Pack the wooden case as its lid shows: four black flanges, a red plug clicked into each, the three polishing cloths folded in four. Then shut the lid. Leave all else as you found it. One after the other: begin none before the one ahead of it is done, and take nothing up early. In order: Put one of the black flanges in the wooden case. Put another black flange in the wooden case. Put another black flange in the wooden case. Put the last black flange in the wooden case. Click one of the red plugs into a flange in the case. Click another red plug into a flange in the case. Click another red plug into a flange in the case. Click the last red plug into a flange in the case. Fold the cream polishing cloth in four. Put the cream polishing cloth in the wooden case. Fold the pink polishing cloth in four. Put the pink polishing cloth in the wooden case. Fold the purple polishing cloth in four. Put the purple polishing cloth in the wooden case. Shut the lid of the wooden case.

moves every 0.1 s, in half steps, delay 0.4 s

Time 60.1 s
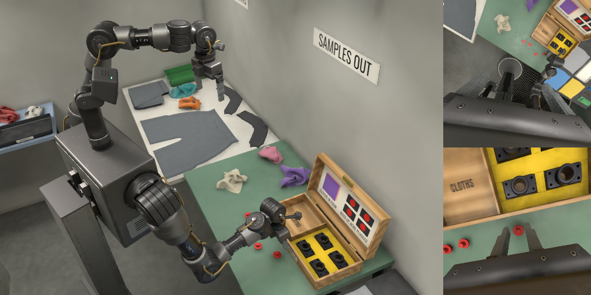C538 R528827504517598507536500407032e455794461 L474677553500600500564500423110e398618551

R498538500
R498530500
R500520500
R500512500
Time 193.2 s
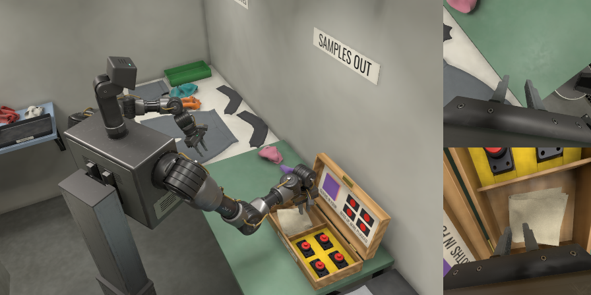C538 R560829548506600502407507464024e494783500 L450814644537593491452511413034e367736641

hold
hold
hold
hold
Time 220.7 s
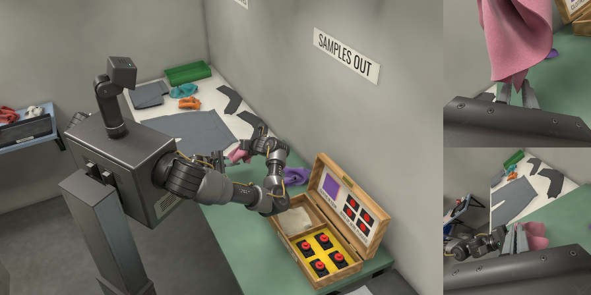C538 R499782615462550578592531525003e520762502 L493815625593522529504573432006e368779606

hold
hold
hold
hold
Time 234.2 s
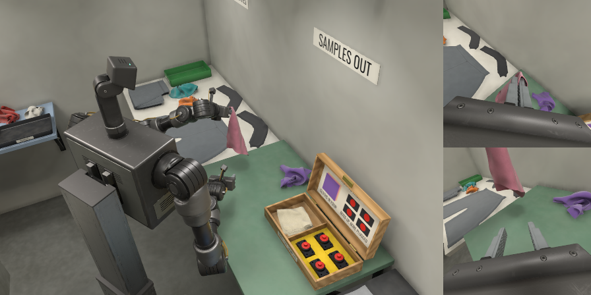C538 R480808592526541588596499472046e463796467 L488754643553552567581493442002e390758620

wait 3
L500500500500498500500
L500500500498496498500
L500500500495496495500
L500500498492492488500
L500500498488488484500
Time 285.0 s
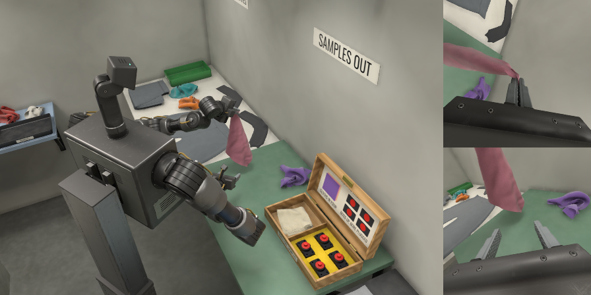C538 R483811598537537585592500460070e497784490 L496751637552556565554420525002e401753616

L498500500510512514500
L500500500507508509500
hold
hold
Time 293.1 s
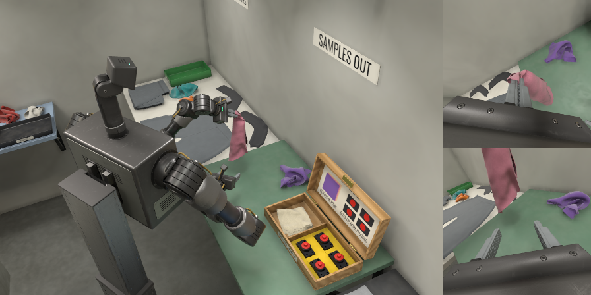C538 R483811598537537585592500460070e497784490 L494755634563562546487567427002e404768597

L498502498509516510500
L498502498505508507500
L498500500504504503500
hold
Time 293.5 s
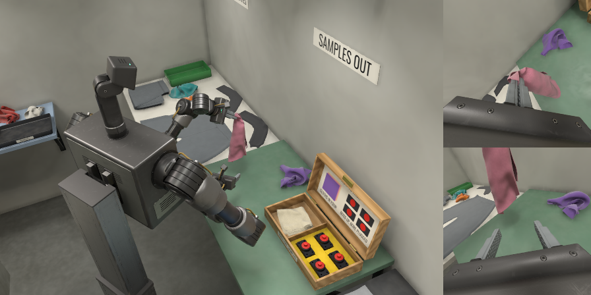C538 R483811598537537585592500460070e497784490 L493756633564565541466572439002e408768590

L500500500
hold
hold
hold
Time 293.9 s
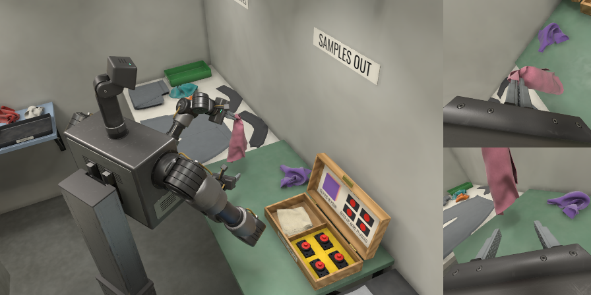C538 R483811598537537585592500460070e497784490 L493757633564566539460572444002e409768589

hold
R500498500500498500500 L498498500
R500498500500496500500
hold
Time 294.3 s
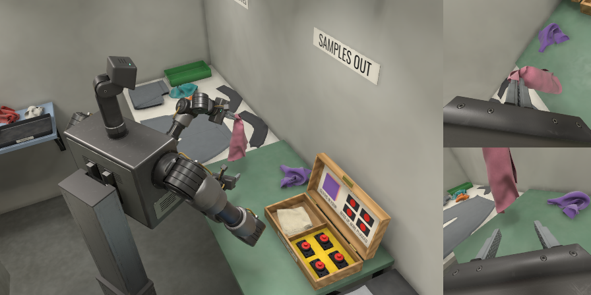C538 R483811598537537585592500460070e497784490 L493757633564566539460572444002e409768589

Le495510491
R500500500
L498500498500502500500e490514488
Le487514492
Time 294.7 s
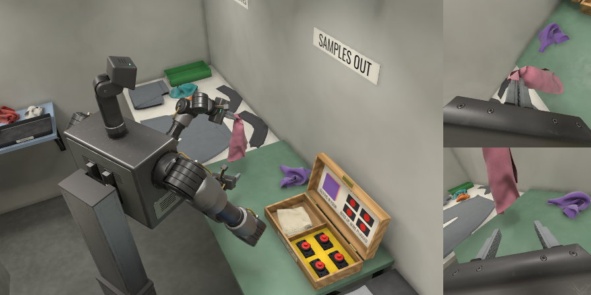C538 R483811598536537586592500462070e499783489 L492757633564566539460572444002e409768588

hold
R500500500500496500500 Le490510500
R504498499502490500500 L496498499500502500500
R507496497504488501500 L494500497
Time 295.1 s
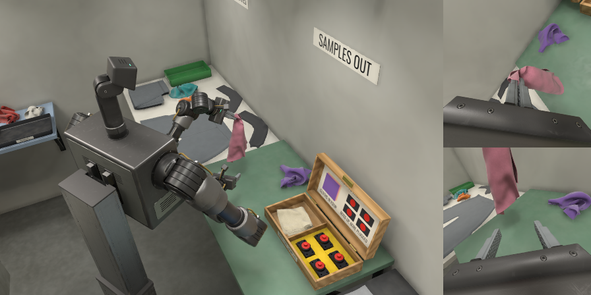C538 R483811598535537586592500462070e499783489 L492757633564566538459572444002e408770586

R505498497 L496498497502502500500e495506495
R500500498500498502500 Le492506501
hold
Le493504503
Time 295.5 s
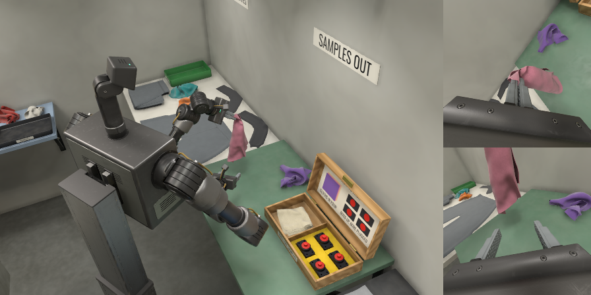C538 R484810598532536588594500466070e503782487 L492757633565566538459572444002e407772584

L500500502
hold
R504498499502494500497 L498498498500502500500e498500502
R506496499504484501500 L492496497500506500500
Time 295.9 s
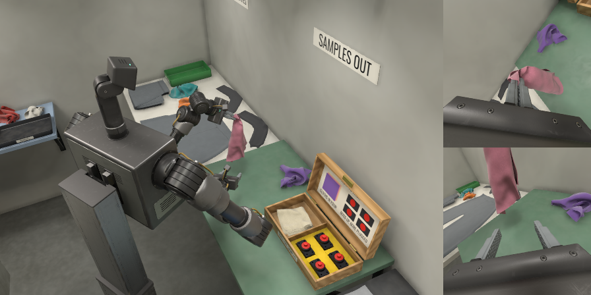C538 R484810597530536588595501468070e504781487 L492756632565566538459572445002e406773584

R509496497504482501500 L491498494
R505498497502488502500
hold
Le503496509
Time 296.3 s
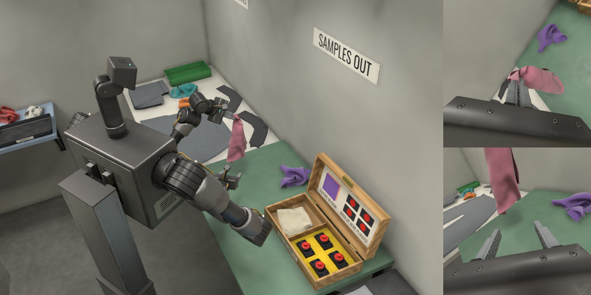C538 R484810597527536589595502470070e507779485 L491756632566566536458572445002e406773583

L498500500500502500500
R502498500500498500497 L498500498e504492511
R507496497502488500500 L495498495500504502500
R511494496504478501500 L491496494500506502500
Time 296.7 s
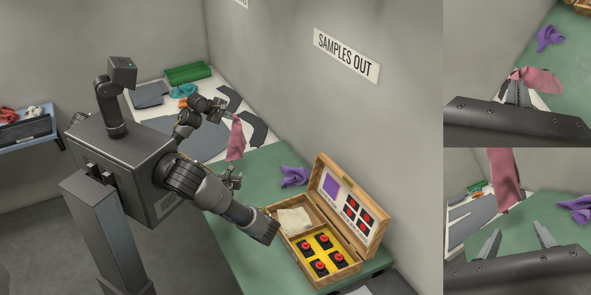C538 R485810597521535592597503477067e510777484 L491756632566566536457572446002e406773584

R509496495504480503500 L493496495500506500500
Le504498503
R500500498500496500500 L498500500
R502496498502490500500e521480497 L494500499500502502500
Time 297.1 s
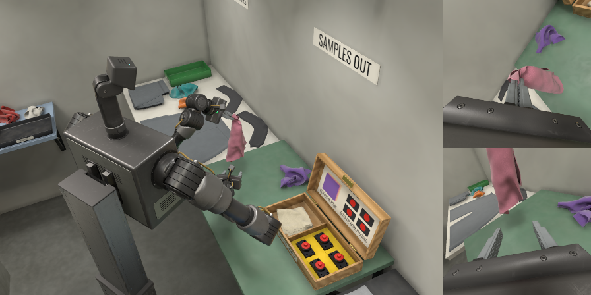C538 R486809597516534593598503482064e515774482 L490756631567566534456572447002e407772584

R509494497506476501496 L488498498500506502500e500498500
R515494494506468503500 L487496494502510500500e503498496
R516494490506466503494 L487494492500510500500e503500494
R516492490506466503500 L488494490500510500500e503500496
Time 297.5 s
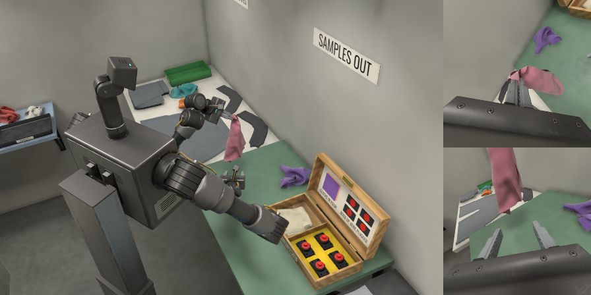C538 R487809596507533594600504491064e518771481 L489755631568566533454572448002e407772584

R513492492506466503500 L485494491500510500500e500500498
R513492496506466503500 L483496493500512500500
R510492500508466503495 L483494493500512502500e500500502
R510492504505466505500 L485496491500512502500e497500506
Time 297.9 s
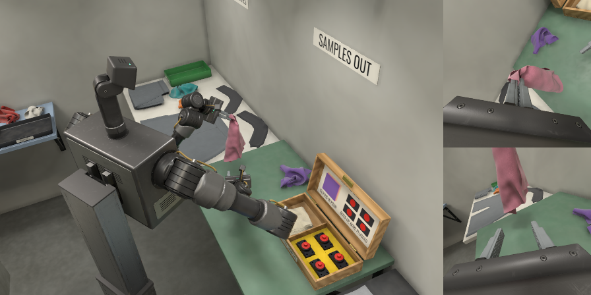C538 R489807595488529595599505511058e527761478 L487754629569566529451572451002e408772583

R507492507505466505500 L485494491502512500500e497500508
R506490513506466503500 L483494491500512500500e497500504
R504492515506466503495 L481496491500512500500e497500506
R503490519508466503500 L481494491500512500500e497500506
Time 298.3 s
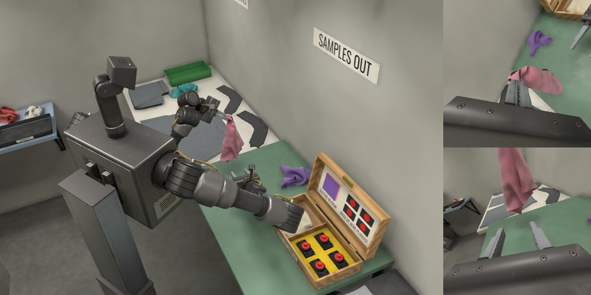C538 R492806594465524591594507534053e531755480 L483753628571566523448572455002e408772583

R503492521508466503500 L481494491500512500500
R503492521506466503500 L481494491500514502500
R503492521506466503496 L483494491500514500500
R503492519506468501500 L483494491500512500500
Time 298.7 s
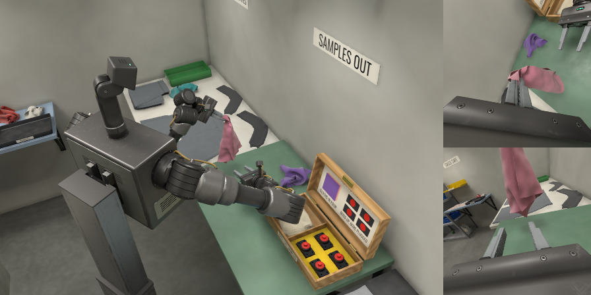C538 R493804597444519580582507556048e532752489 L480752626573566517444573460002e407772584

R501492516506472501500 L483496491500510500500
R502492514506476503500 L485496491500510500500
R500494512504480503500 L489498494500508500500
R501496508502486500500 L494498497
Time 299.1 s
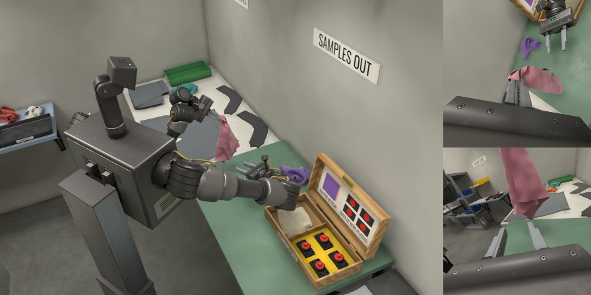C538 R494803601425514565566506575044e529750503 L476751624575566510441573465002e407772584

R501498504502492500500 L498500498500502502500
hold
R500500500500498500500
R500498500
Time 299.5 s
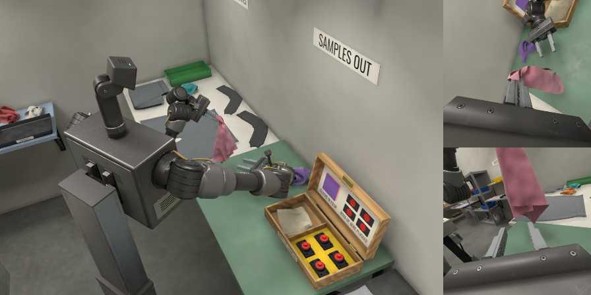C538 R494801604416511553553504585044e524750515 L474751623575566506439573469002e407772584

hold
hold
hold
hold
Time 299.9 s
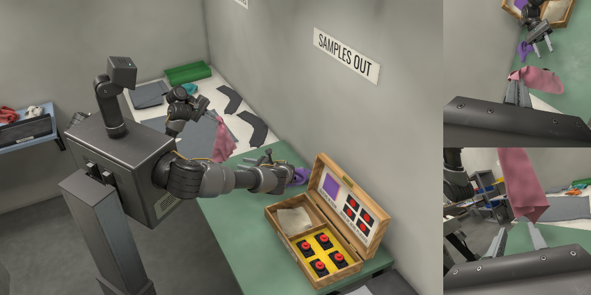C538 R495801604414511550551503586044e523750517 L474751622574566505438572469002e407772584

hold
hold
hold
hold
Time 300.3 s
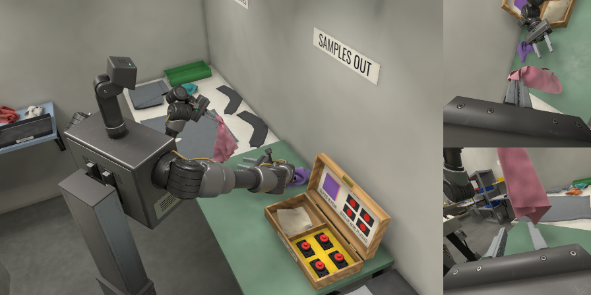C538 R495801604414511550551504586044e523750516 L474751623575566505438572469002e407772584

hold
hold
hold
hold
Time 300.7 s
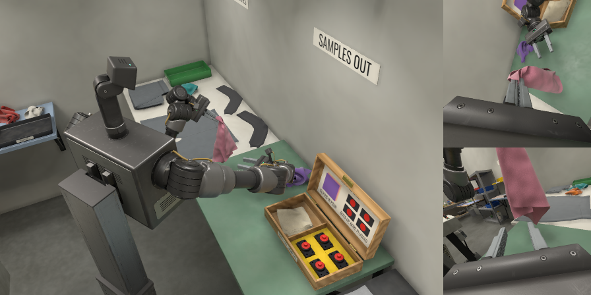C538 R495801604414511550551504586044e523750516 L474751622575566505438572469002e407772584

hold
hold
hold
hold
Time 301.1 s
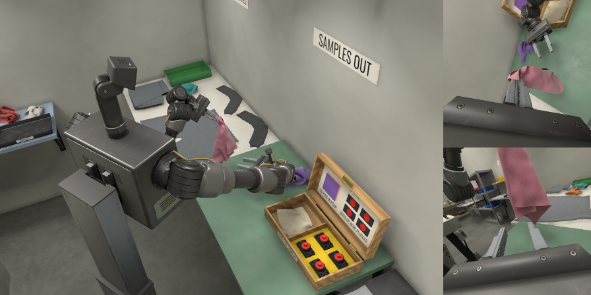C538 R495801604414511550551504586044e523750516 L474751622575566505438572469002e407772584

hold
hold
hold
hold
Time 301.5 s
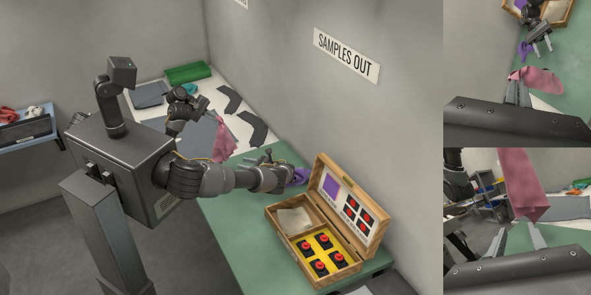C538 R495801604414511550551504586044e523750516 L474751622575566505438572469002e407772584

hold
hold
hold
hold
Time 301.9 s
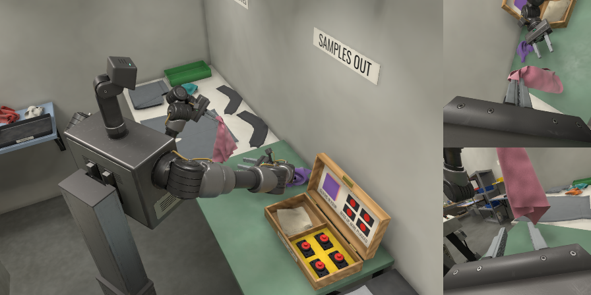C538 R495801604414511550551504586044e523750516 L474751622575566505438572469002e407772584

hold
hold
hold
hold
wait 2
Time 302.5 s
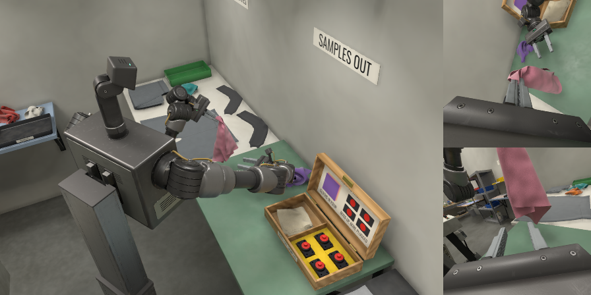C538 R495801604414511550551504586044e523750516 L474751622575566505438572469002e407772584

hold
hold
hold
hold
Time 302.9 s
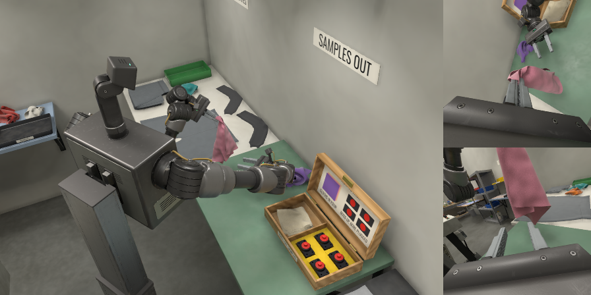C538 R495801604414511550551504586044e523750516 L474751622575566505438572469002e407772584

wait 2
R498500500500502500500
R496500501500506500500
R490500500500512500500
R486502502498518500500
R484502501498524498500
R479500503498530498504
R477498502498532498500
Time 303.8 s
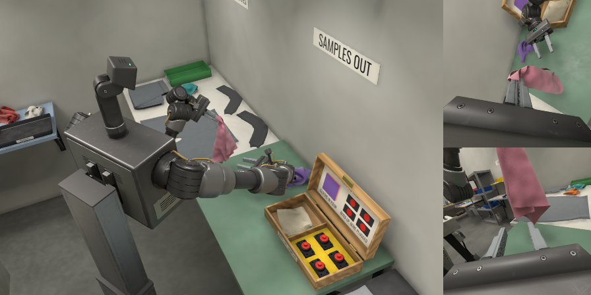C538 R493801605417511555556504583044e524750514 L474751623575566505438572469002e407772584

R475500502498534500500
R477500502498534498500
R477500502498536498504e499520457
R477500502498536498500
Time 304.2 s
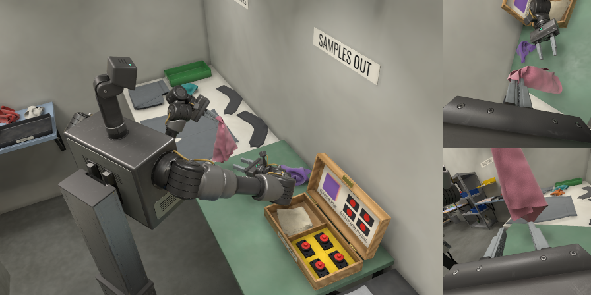C538 R489801605429513569570504572048e528752502 L474751622575566505438572469002e407772584

R478502500498534500500
R478502500498534500500
R478500500498536498504
R479500503498536498500
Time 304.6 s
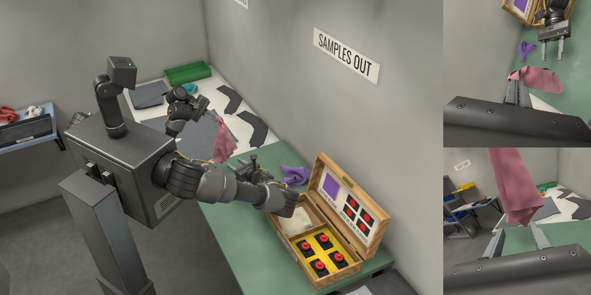C538 R485801606448515584585504552052e528756493 L474751622575566505438572469002e407772584

R483500507498532500500 L498498500
R486502514498522500500
R487502518
R490502525
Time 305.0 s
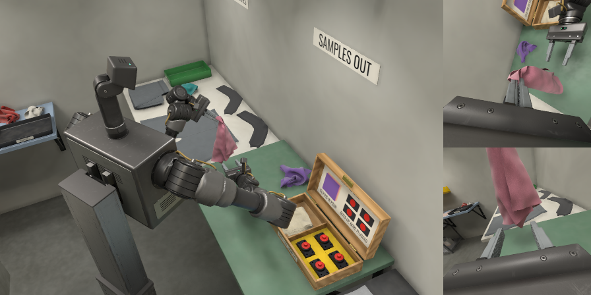C538 R480801606471516594596503529056e524764488 L474751622575566505438572469002e407772584

R493502529
R493500531e493500531
R493502529e493498529
R494502523
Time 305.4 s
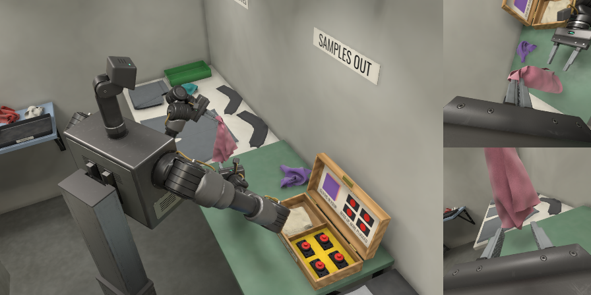C538 R478802610480517596598503520056e519768490 L473750622575566505438572469002e407772584

R497500520
R496500513
R499500508
hold
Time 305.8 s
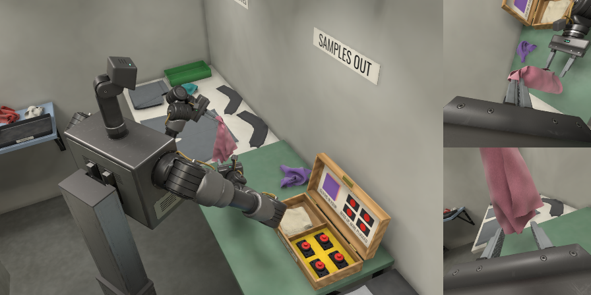C538 R477802616480517596598503520056e517768496 L473750623575566505438572469002e407772584

hold
L500500500
hold
hold
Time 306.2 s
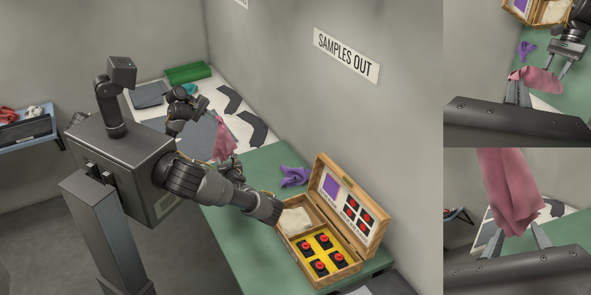C538 R476802618480517596598503520056e516768498 L473751622575566505438572469002e407772584

R500500500500502500491
R500500502500502500480
R498500502500500500500
R498500502
hold
R500500502500500500490
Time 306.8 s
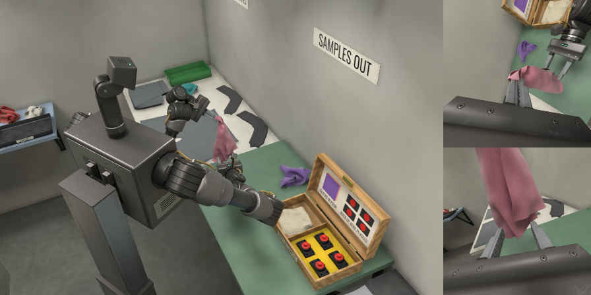C538 R476802618481517597598503519050e516768498 L474751622575566505438572469002e407772584

hold
R500500502
R500500502500500500490
hold
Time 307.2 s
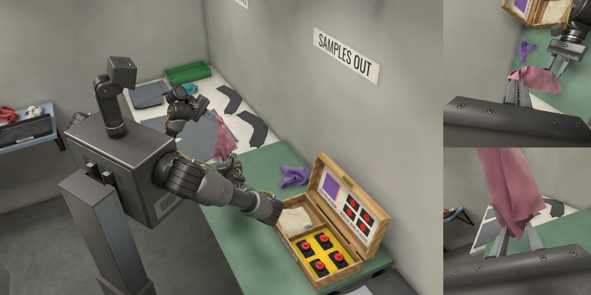C538 R476803618480517596598503519026e516768498 L474751623575566505438572469002e407772584

hold
hold
R500500498500500500492
hold
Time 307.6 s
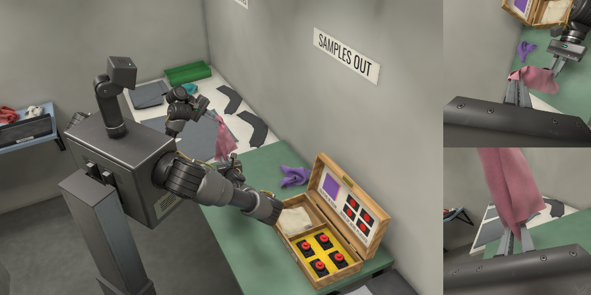C538 R476803618480517597598503519016e516768498 L473751623575566505438572469002e407772584

hold
hold
R498500500500500500495
hold
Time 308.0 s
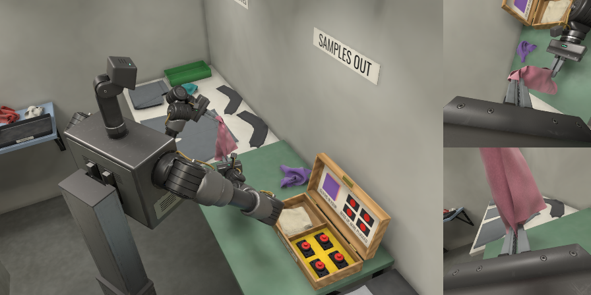C538 R476803618480517597598503519005e516768498 L473751622575566505438572469002e407772584

hold
hold
hold
hold
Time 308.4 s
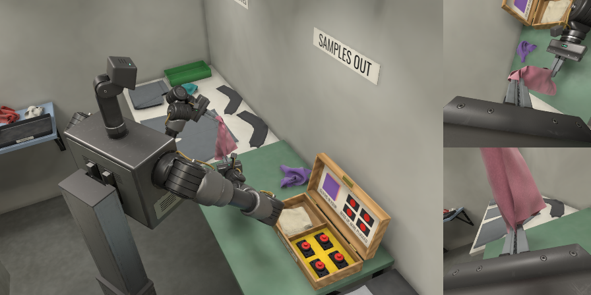C538 R476803618480517597598503519003e516769498 L474751623575566505438572469002e407772584

hold
hold
hold
hold
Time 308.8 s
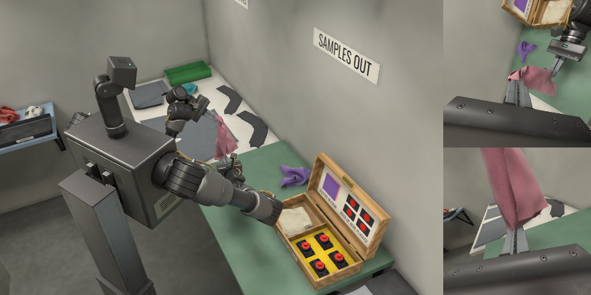C538 R476803618480517597598503519003e516769498 L474751622575566505438572469002e407772584

hold
hold
hold
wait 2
R502498498498500498500
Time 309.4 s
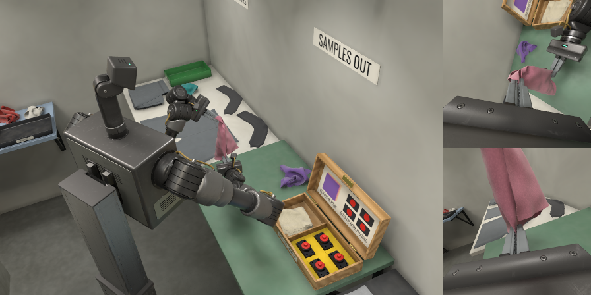C538 R476803618480517597598503519003e516769498 L473751622575566505438572469002e407772584

R505498497497500495500 L498502502500498500500
R510496491496498489500 L495506503500496500500
R514494488492498485500 L493510503500494500500
R521490483489498478500 L493512505500492500500
R524488480488496476500 L491514505500492500500
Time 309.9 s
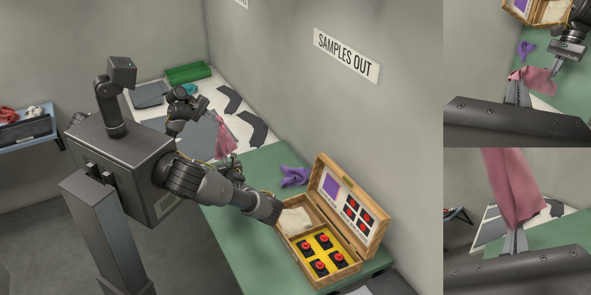C538 R476802618481519596598502519003e516768498 L473751623575566506438572468002e407772584

R529488474485496471500 L491516507502490500500
R531486475483496469500e543450495 L491518507502488500500
R531486475483496467500e541448499 L488520508500488502500
R531486475483496467500 L488520510500488502500
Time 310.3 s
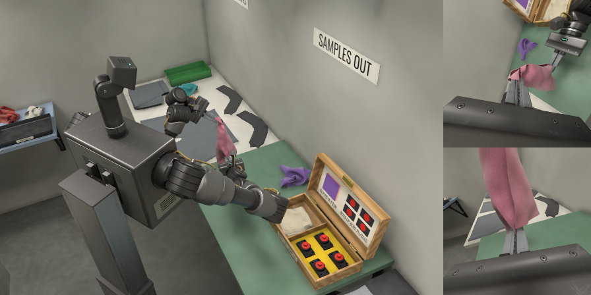C538 R480801615482528594597490521003e522763496 L472753624574566510440572465002e404774583

R530484477483496467500 L488520510500488500500
R530482479483496469500 L489522506500488500500
R528480480483496469500 L489522506500486500500
R526476480483496469500 L491524507500486502500
